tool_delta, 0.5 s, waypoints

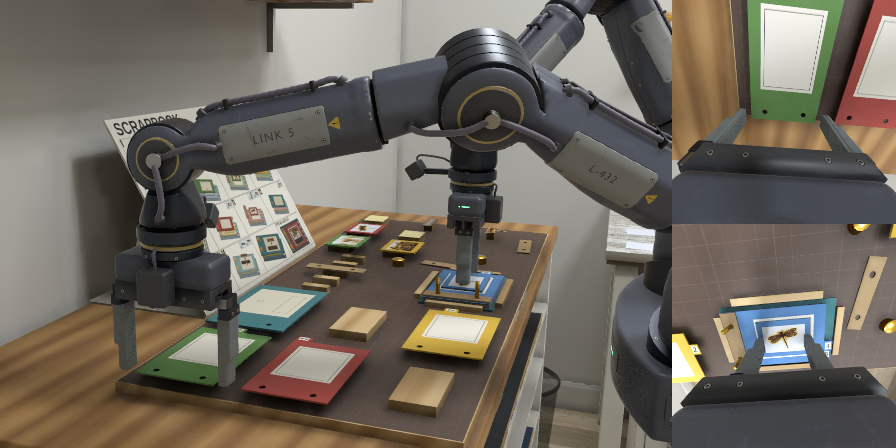R 201 329 1149, 0 100 0, 33 0 94, 56. L -164 334 789, 0 100 0, 94 0 -33, 108. Base. Camera 374, 0 22 97, 100 -1 0

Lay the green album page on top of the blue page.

R500500510500500500500 L500499504500500500481 B500500500
